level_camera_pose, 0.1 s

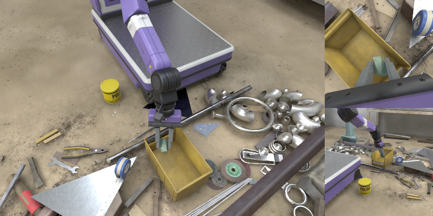R 9 716 406, -2 94 -34, -100 0 5, 32. Camera 841, 0 78 63, 100 0 0
R502679351498594466400500505032

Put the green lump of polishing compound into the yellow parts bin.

R502691351498594466400500505019
